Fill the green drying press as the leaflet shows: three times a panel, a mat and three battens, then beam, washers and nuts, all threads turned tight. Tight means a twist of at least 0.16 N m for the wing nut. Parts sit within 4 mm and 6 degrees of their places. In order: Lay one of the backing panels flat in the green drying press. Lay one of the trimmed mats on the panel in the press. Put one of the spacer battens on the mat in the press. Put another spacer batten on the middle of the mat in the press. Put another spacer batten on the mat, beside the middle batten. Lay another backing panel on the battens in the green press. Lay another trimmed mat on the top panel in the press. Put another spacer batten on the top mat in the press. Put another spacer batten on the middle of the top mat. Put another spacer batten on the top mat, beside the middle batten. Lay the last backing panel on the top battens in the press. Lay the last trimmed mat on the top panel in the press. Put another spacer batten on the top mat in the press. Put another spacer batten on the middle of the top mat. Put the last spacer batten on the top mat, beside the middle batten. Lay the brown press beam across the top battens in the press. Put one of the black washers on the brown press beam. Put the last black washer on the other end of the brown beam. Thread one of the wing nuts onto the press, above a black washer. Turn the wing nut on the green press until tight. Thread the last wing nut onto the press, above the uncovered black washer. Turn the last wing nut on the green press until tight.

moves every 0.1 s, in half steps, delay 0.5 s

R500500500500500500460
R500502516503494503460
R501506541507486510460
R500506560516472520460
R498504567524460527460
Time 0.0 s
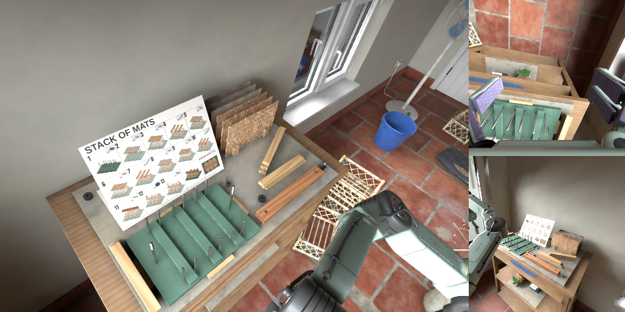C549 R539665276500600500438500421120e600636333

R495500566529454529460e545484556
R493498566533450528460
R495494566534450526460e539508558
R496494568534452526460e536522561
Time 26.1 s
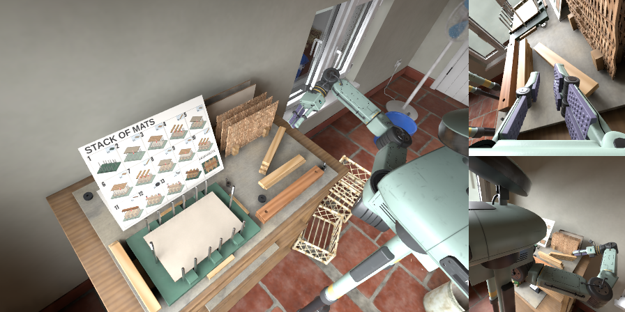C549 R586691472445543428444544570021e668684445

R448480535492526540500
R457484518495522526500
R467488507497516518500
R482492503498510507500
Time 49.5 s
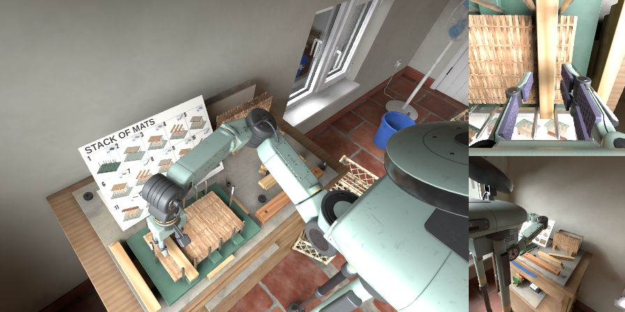C549 R476690338500600500426500433042e534643407

R563502599501516498500
R563504601501520496500
R566500604501522496500
R570498603501524496500
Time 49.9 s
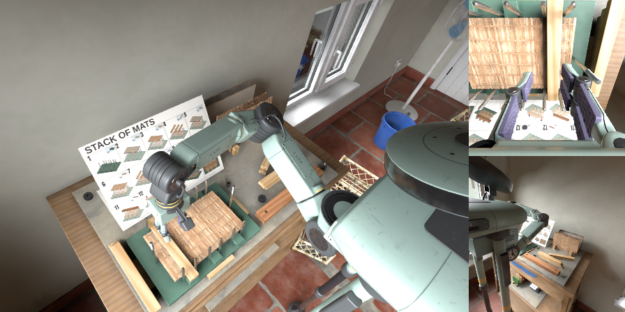C549 R483679348500600499424500436050e541639410

R570500601501526498500
R569502597503528497500e612502521
R573506598503530495500e622482506
R574512596501532496500e618490498
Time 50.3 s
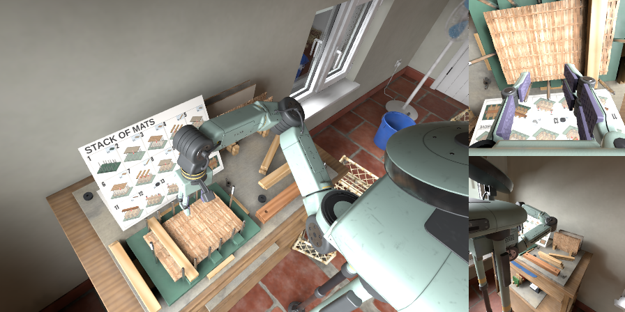C549 R495679367502600499416501446050e561643423

R576518593501532496500e608512499
R575524591501532496500e602514493
R575528589501534496500e606494477
R579532590501534498500e602498472
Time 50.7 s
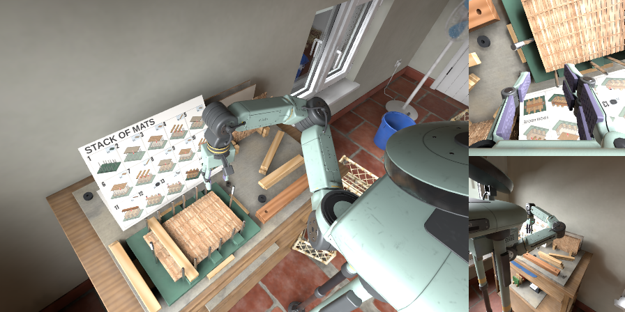C549 R512680392504600500405503468050e586643428

R580534588501534498500
R577534584502534499500
R578532588502534501500e580514467
R580530586502530501500e575492456
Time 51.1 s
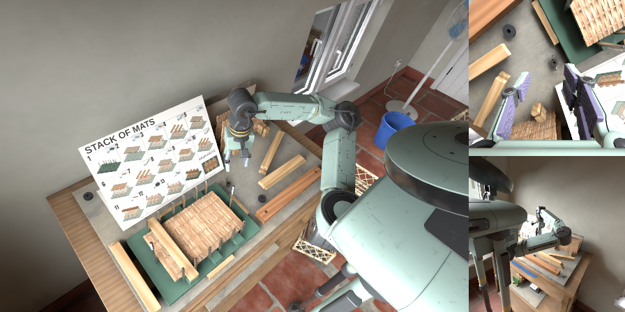C549 R527684409506600498401505489050e610645426

R580528588505530503500e567498458
R575530583505528505500e557516467
R566534573504524505500e547528476
R551536556504518505500
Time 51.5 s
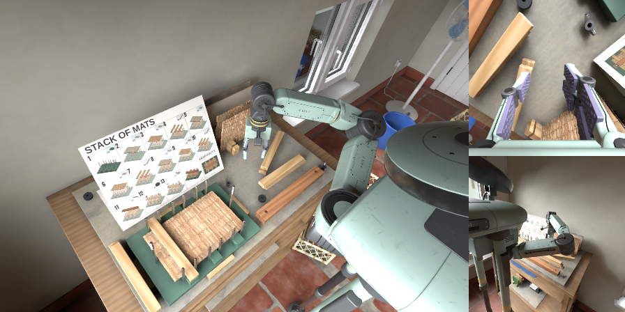C549 R544692428505600497401505514050e629649420

R530534533503510503500
R513526515502506501500
hold
hold
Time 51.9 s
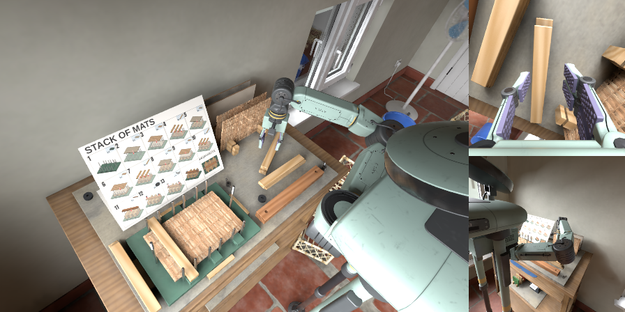C549 R560699446502600499406502535050e642651412

hold
hold
R500514500
R500528500
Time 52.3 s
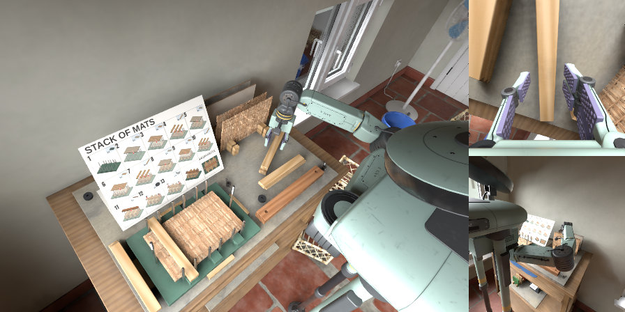C549 R565704451500600500408500540050e645655411

R500532500
R500524500500500500460
R500514500500500500460
R500504500500500500460
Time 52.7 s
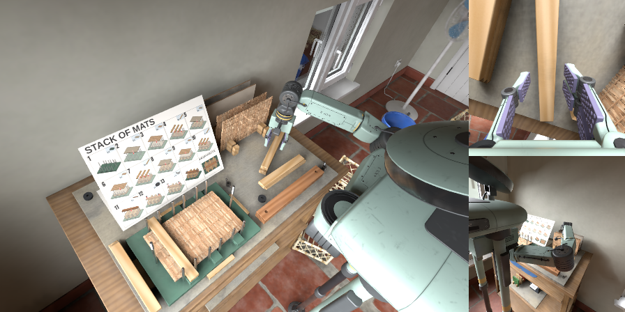C549 R564705450500600500408500540050e645656411

R500500500500500500460
R500498500500500500463
hold
hold
